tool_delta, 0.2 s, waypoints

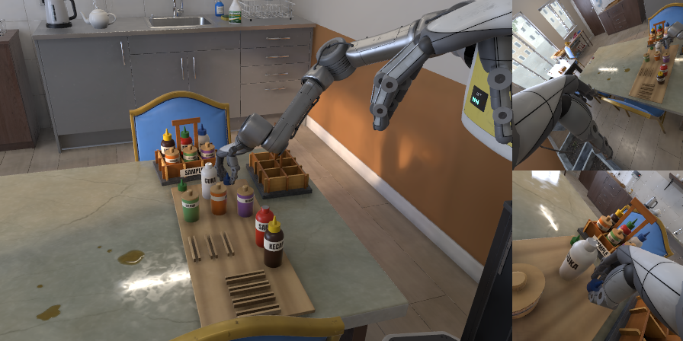R -83 702 1264, 0 100 1, -71 0 71, 23, tips 15 32 134, 26 70 135, 7 71 135, -11 44 64. L 204 174 447, 0 100 0, 94 0 -34, 104, tips 9 10 133, 25 -112 135, 7 -113 135, -11 -113 131. Base. Camera 763, 1 47 88, 100 -1 0

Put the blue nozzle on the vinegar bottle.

R501501450500500498485t501511497i499494499m500496498r500501497 L500500500 B500500500
